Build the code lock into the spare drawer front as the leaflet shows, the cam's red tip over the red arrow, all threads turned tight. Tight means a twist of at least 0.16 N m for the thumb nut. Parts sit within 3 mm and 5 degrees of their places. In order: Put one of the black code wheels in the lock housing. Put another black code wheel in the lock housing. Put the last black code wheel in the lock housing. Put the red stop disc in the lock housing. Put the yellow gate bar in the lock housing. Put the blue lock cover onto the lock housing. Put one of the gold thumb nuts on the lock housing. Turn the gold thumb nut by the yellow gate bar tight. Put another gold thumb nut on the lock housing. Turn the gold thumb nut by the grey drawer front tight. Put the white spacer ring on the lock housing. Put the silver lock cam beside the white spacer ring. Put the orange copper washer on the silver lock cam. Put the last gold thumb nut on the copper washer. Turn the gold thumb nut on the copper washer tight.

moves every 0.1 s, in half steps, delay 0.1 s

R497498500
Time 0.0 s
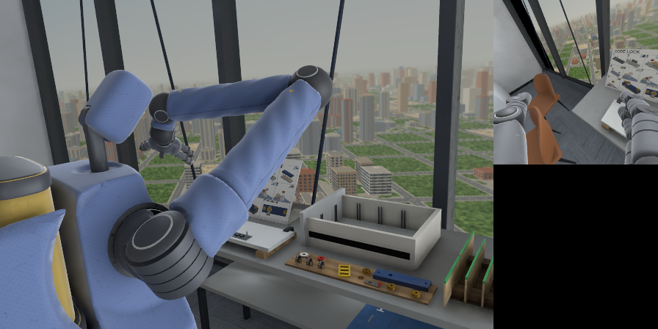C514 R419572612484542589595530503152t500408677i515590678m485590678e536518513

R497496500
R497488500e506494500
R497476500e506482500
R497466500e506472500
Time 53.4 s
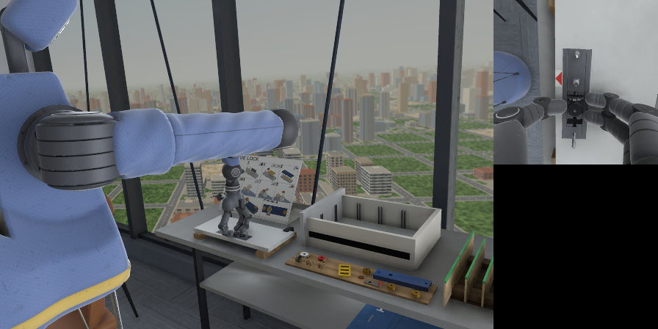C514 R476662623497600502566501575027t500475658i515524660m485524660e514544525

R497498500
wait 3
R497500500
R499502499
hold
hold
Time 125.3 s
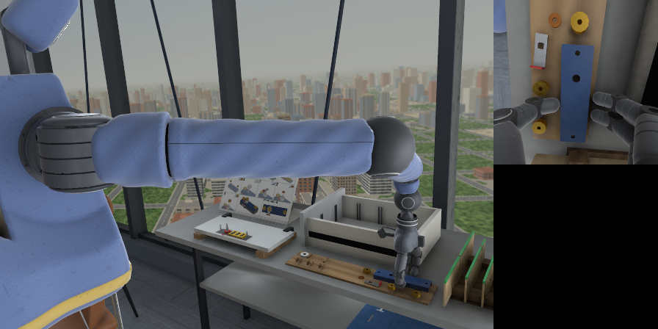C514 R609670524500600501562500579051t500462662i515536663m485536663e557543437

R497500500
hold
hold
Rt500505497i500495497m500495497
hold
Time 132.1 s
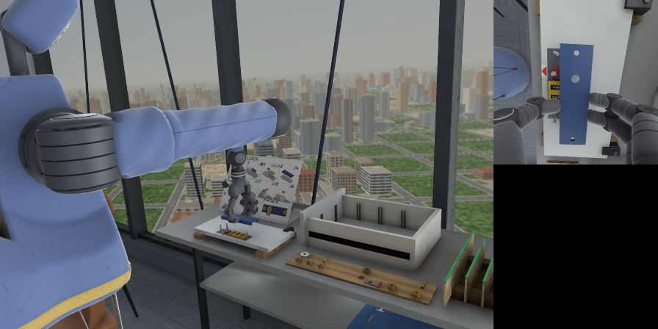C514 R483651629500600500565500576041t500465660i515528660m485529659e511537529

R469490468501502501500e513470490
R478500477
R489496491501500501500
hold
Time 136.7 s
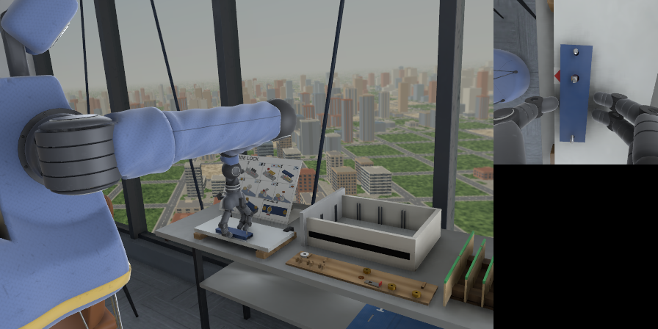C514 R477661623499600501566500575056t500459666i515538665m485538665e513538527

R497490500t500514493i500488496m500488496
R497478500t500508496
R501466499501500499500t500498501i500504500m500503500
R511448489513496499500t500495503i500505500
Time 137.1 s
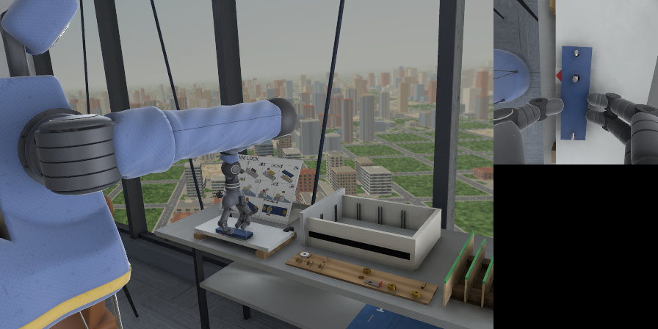C514 R477658623499600502566499575037t500468660i515527661m485528661e514536526

R527434476524490499500t500501498i500500499m500500499e570454426
R547448460531484498500t500505495i500496498m500496498e586450402
R559472448531482498500t500501497i500496500m500496500e588476389
R540490467520488497500t500505499i500496500m500496500e556498426
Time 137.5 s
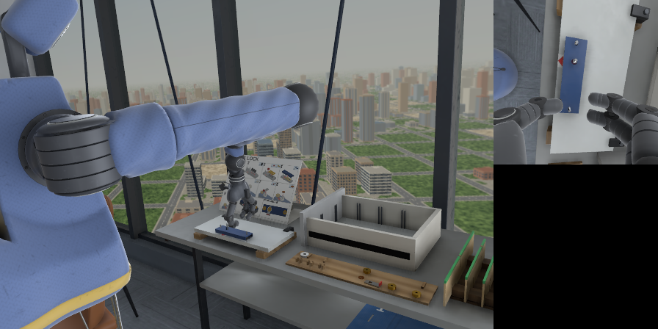C514 R484647617501598520559483579036t500469658i515528659m485528659e527528512

R510502487t500507498i500496499m500496499e519508473
Rt500500501i500499500m500499500
Rt500500499i500498500m500498500
Rt500505498i500494498m500494498
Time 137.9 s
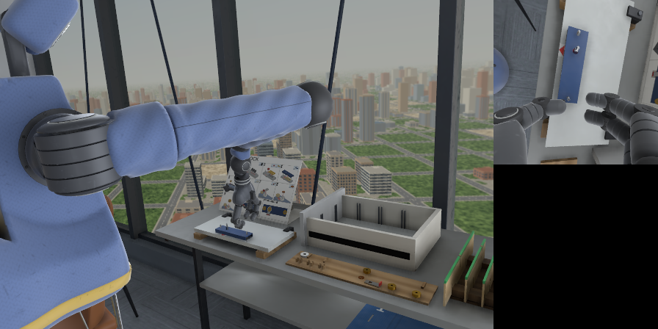C514 R488648614501597525556478580030t500472658i515525659m485525659e534527503

Rt500501500i500500501m500500501
R501498496t500501502
R511498492499498499500t500498502m500503501
R527496479503494497500
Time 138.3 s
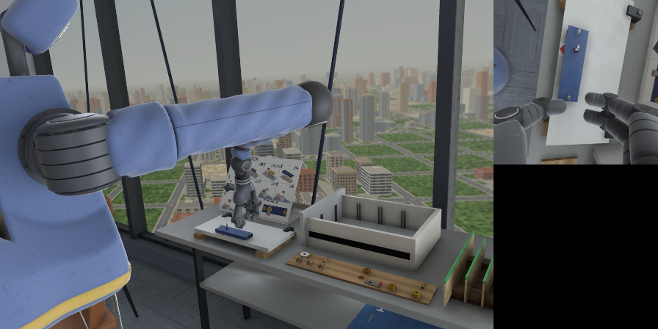C514 R489647613501597525556478580028t500474658i515524660m485524660e534527502

R551494458513488496500i500501500e546496424
R572490442521482493500e561486391
R579486437528478489500e564486371
R573484440533478485500e560500361
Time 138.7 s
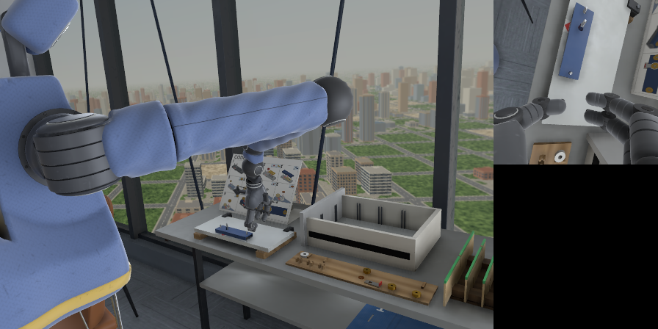C514 R501646604502593536545467583029t500473658i515525660m485525660e542524487

R572482442534478481500e554516355
R572482442536478476500e547524345
R574480442536478471500e537526344
R574484439533478465500e528538348
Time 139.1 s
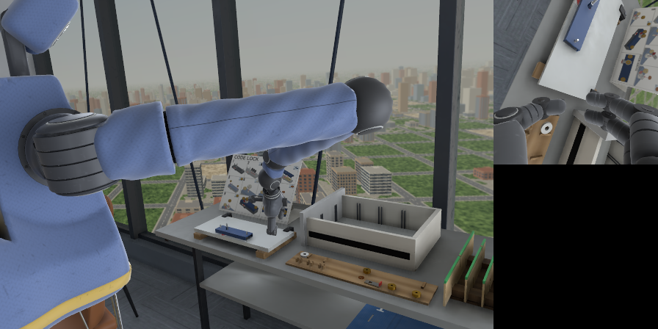C514 R520642590510578562520438575029t500473658i515525660m485525660e555526449

R579486437530478459500e519542353
R583490436526478455500
R586496433518480452500e504530381
R587500435503482452500e498520404
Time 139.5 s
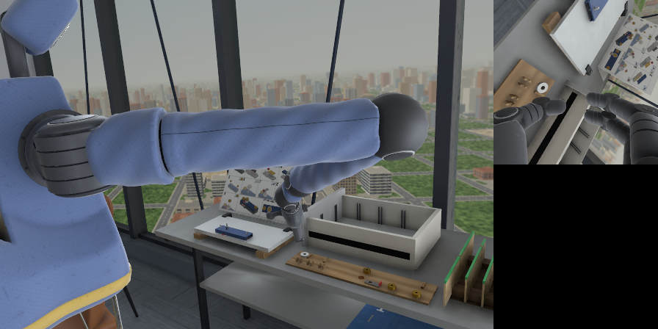C514 R536640578520563575490425565029t500473658i515525660m485525660e558532426

R589506436491484453500
R586514436479484459500
R587514438469484463500
R587520438457484473500e500476489
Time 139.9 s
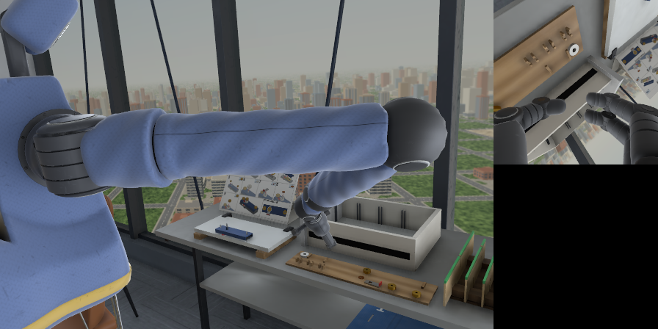C514 R556642563530562572458440568029t500473658i515525660m485525660e557532409

R590520440446486482500e500456517
R590520440438484494500e502442554
R587520446435484502500e503464569
R571530456438486513500
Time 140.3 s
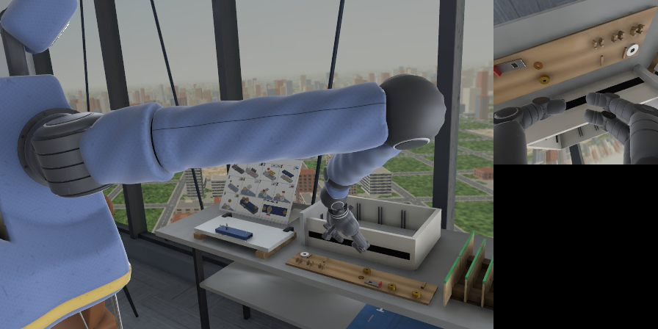C514 R576647549529583548443475578029t500473658i515525660m485525660e557523411

R551540470443490522500
R528542486450492526500
R508540500456496526500
R500530506464500524500
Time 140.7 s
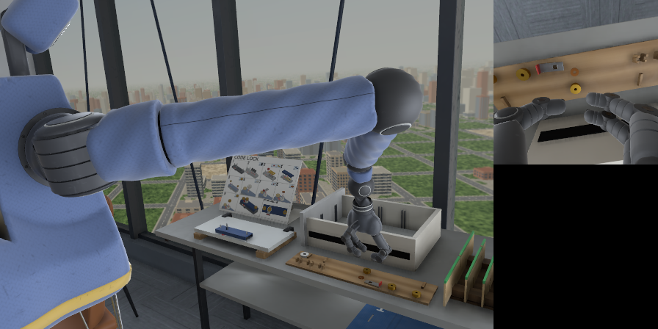C514 R585657542511598516438494579029t500473658i515525660m485525660e557521431

R497518506473502518500
hold
hold
R496496499
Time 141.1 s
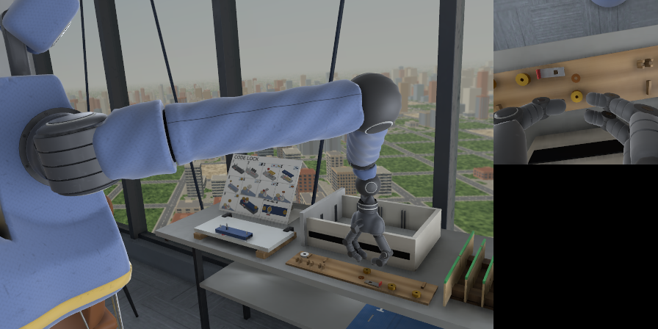C514 R585661542500600501439499579029t500473658i515525660m485525660e555523449

hold
hold
hold
hold
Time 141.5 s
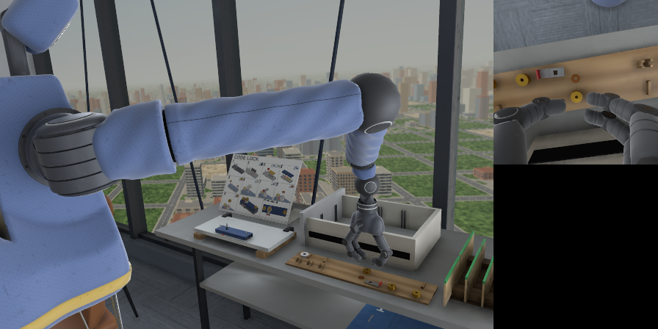C514 R585661542500600501439500579029t500473658i515525660m485525660e555523450

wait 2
R494494500
Re497500511
R497496500
hold
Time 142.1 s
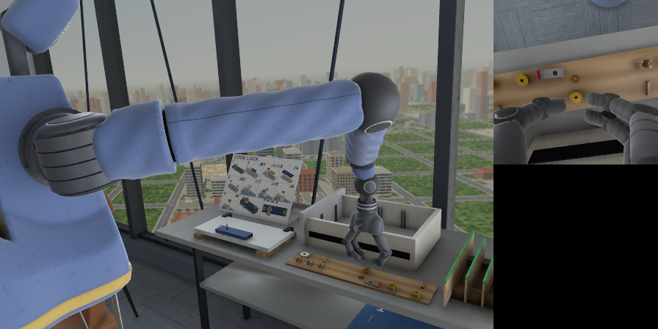C514 R585661542500600500439500579029t500473658i515525660m485525660e555522450

hold
R497502500
R497512500499498501500
R497522500
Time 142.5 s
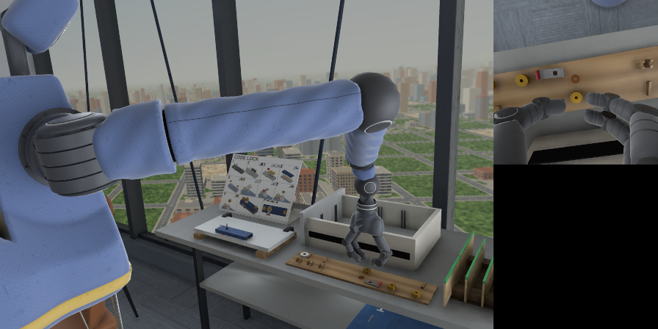C514 R585662542500600500439500579029t500473658i515525660m485525660e555523450

R497528500
R499528499
R500524500e497516517
R497518500e498512513
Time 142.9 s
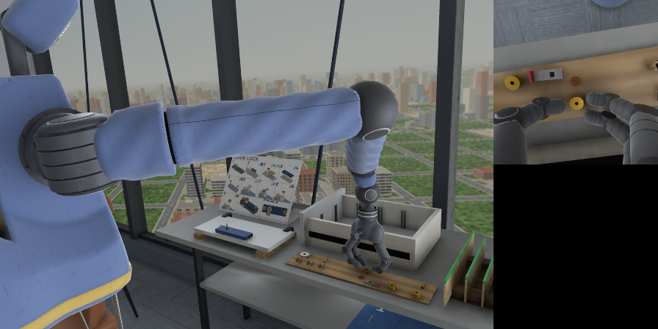C514 R585669542499600500438500579029t500473658i515525660m485525660e555527452

R497512500e498514510
R497506500e500514506
R497504500
R497498500
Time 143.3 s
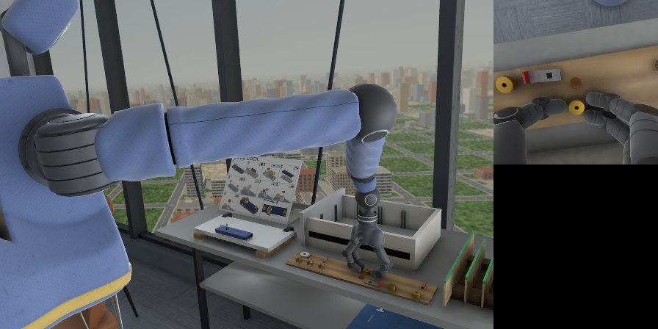C514 R585672542499600500438500579029t500473658i515525660m485525660e554528454

hold
hold
R497498500
R497500500
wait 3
R497498500t500505500i500495500m500496500
R497496500
Rt500505500m500496500
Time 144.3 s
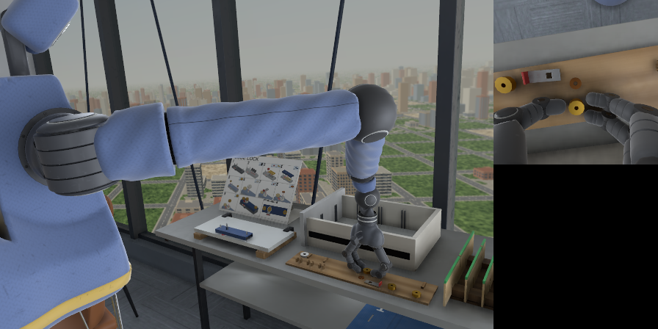C514 R585672542499600500438500579025t500475658i515523660m485523660e554528454

Rt500503500i500495500m500496500
Rt500503500i500495500m500496500
Ri500495500m500496500
Rt500498500i500495500m500501500
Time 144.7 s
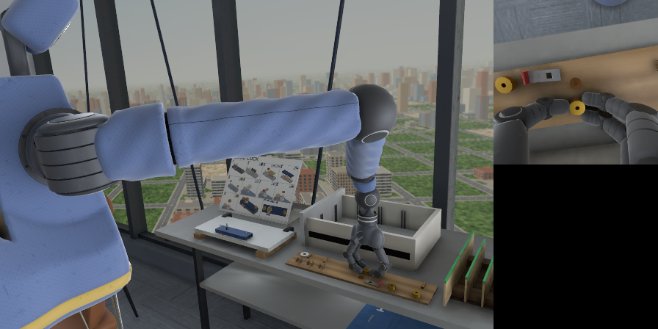C514 R585672542499600500438500579017t500479659i515518660m485519660e554528454

Rt500500499i500500499m500499500
Rt500502498i500500499m500498499
Ri500499499
Rt500501500i500500499m500499500
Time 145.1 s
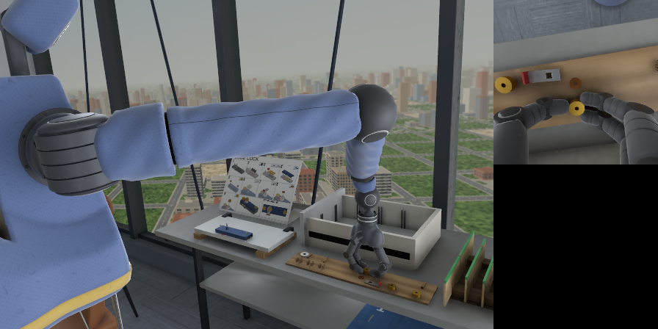C514 R585672542499600500438500579016t500479658i515516660m485518660e554528454

Rt500502500i500499499m500498499
Ri500499500
Rt500503499i500498500m500497499
hold
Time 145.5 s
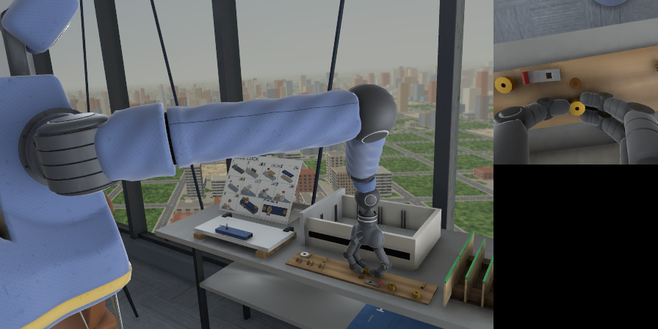C514 R585672542499600500438500579015t500480658i515516659m485518660e554528454

Rm500496499
Rt500503499
R499494499
R499490499i500498500
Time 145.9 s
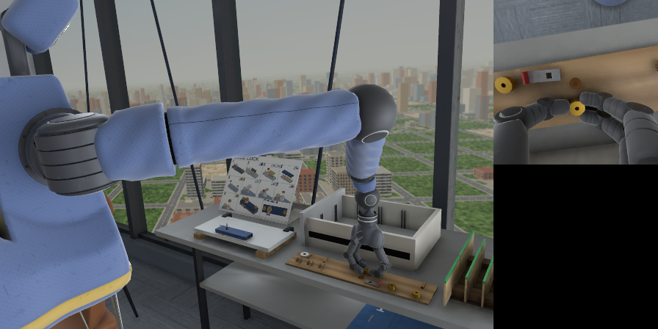C514 R585672542499600500438500579014t500480658i515515659m485518660e554528454

R497482500
R496468501501498499500
R493432501509488492500
R484398504519476485500e508440425
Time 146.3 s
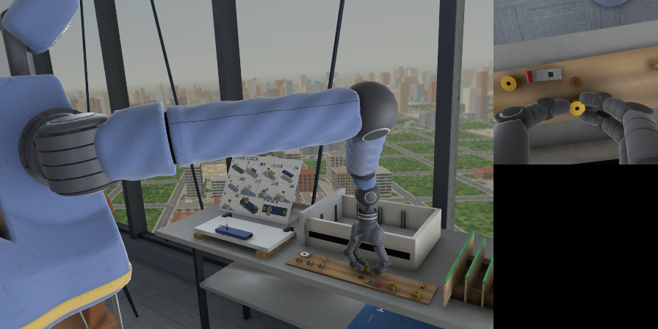C514 R585668542500600500438500578014t500480658i515515660m485518660e555526452

R454400522527462476500i500498499
R423428544532452469500m500496498e508490414
R407460560534444464500t500504498i500497498
R403482564536438459500m500495498
